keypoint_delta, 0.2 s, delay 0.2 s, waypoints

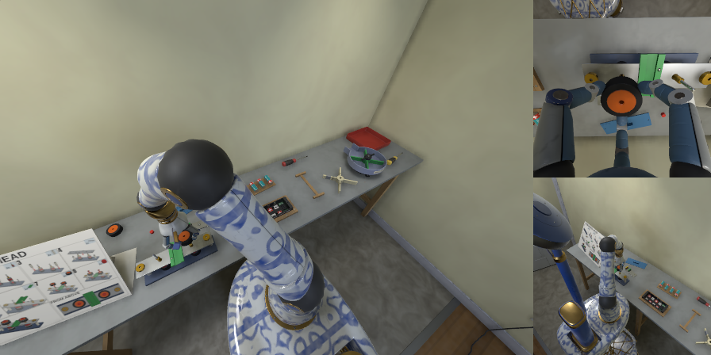R -309 644 286, 0 100 -1, -100 0 4, 52, tips 0 -35 146, 29 17 146, -29 16 146. Base. Camera 802, 0 74 67, 100 0 0

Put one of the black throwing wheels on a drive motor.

R500510500487501500514501499t500512497i485492495m514492495 B500500500
